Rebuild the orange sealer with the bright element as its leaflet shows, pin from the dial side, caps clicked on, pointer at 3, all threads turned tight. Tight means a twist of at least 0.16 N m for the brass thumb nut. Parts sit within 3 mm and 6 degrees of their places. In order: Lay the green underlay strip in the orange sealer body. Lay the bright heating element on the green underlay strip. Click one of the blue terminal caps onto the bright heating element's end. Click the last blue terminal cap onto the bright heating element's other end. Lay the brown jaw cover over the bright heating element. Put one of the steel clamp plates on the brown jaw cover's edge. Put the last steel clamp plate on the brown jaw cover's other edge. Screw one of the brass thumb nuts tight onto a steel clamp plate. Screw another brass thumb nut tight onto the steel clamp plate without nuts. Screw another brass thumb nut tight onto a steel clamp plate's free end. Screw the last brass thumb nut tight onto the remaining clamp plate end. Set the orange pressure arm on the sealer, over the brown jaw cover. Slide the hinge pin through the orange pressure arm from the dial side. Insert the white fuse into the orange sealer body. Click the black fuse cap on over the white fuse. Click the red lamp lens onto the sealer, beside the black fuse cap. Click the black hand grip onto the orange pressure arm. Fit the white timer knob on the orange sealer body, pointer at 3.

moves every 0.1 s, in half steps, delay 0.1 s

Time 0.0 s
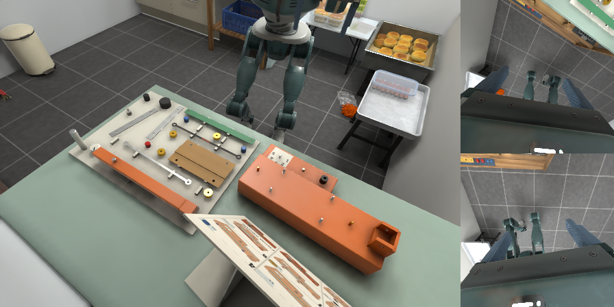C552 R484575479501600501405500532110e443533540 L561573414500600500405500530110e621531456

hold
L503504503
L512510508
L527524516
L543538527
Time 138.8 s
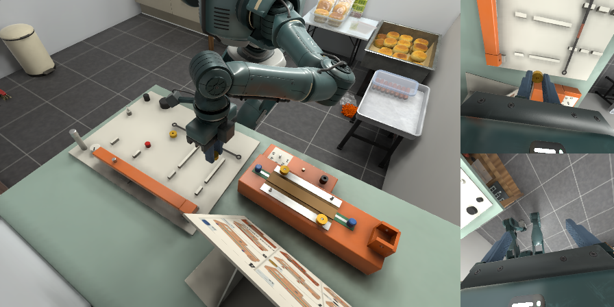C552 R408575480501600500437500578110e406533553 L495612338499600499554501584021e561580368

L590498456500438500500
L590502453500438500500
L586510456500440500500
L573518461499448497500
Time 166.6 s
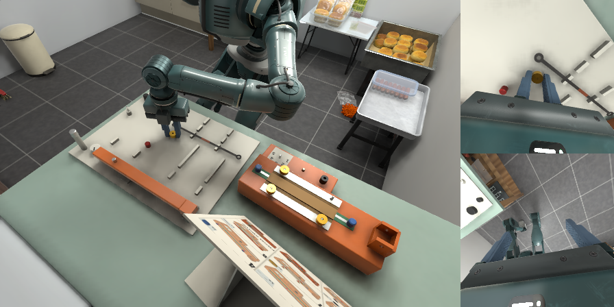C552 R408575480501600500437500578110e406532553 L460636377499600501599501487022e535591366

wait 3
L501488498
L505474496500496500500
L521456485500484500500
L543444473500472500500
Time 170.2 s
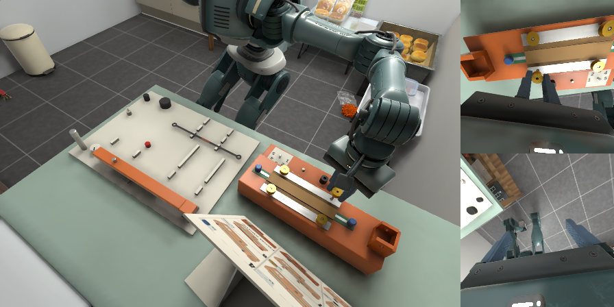C552 R408575480501600500437500578110e406532553 L561616316499600499445500583022e590573385

L498512499
L500512500
L500512500
L500512500
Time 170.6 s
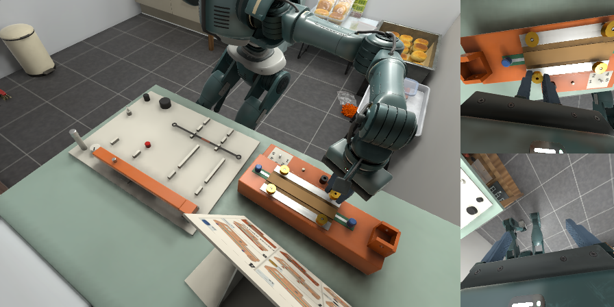C552 R408575479501600500437500578110e406532553 L561619316499600500445500583022e590573385

L500510500
L500510500
L500510500
hold
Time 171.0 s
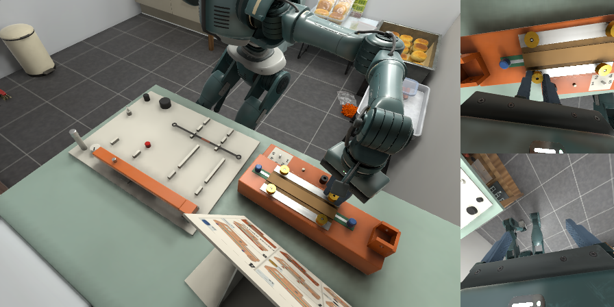C552 R408575480501600500437500578110e406532553 L561621316499600500445500583022e591573385

L500500500
hold
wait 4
L500500500500546500500
L500500500500594500500
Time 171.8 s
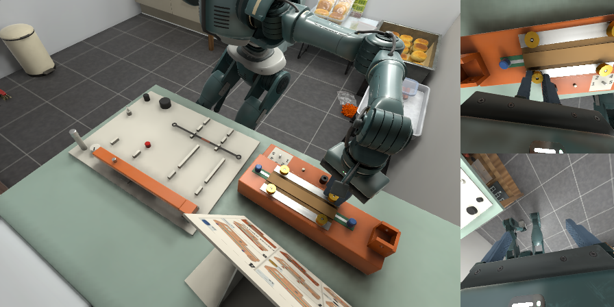C552 R408575480501600500437500578110e406532553 L561621316499600500447500585022e591573385

L500500500500614500500
L500500500500614500500
L499500502500616500500
L499500502500614500500
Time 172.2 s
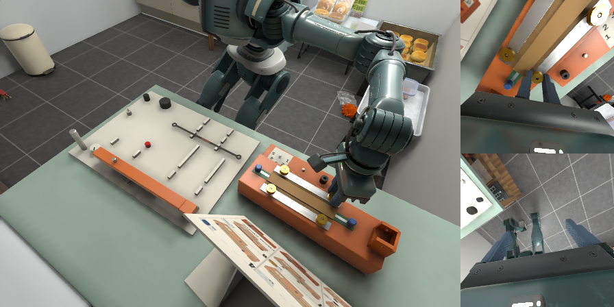C552 R408575479501600500437500578110e406532553 L561621316499600500526501597022e591573385

L499500502500614500500
L499500502500614500500
L499500502500616500500
L499500502500614500500e501506498
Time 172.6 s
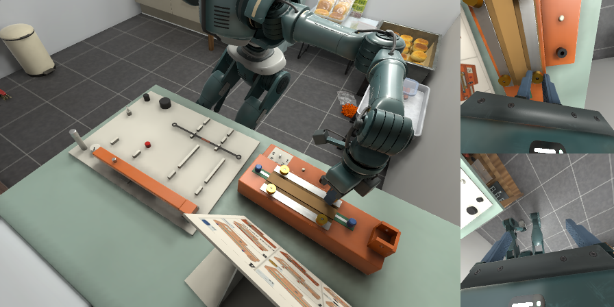C552 R408575479501600500437500578110e406532553 L561621316498600500589501546022e591572385

L499500502500616500500
L499500502500616500500
L499500502500616500500
L499500502500614500500
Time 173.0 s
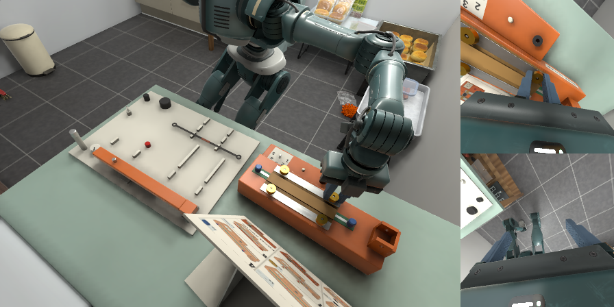C552 R408575479501600500437500578110e406532553 L561621316499600500593501464022e590573385

L500500500500616500500
L500500500500616500500
L500500500500616500500
L500500500498614499500
